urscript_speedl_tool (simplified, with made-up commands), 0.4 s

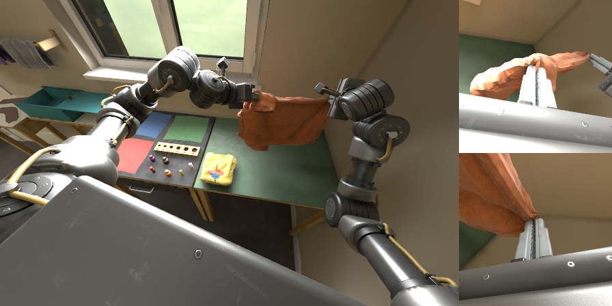R 367 319 478, 26 52 81, 14 -86 50, 3. L 89 312 485, 72 43 55, 70 -44 -57, 3. Base. Head 22 53. Camera 787, 0 80 60, 100 0 0

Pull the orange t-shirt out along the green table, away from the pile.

right: speedl(in_tool([0.000, 0.000, 0.000, 0.00, 0.00, 0.00]), a=5)
right: rq_move(242)
left: speedl(in_tool([0.000, 0.000, 0.000, 0.00, 0.00, 0.00]), a=5)
left: rq_move(252)
set_base([0.000, 0.000, 0.000])
set_head([0.00, 0.00])
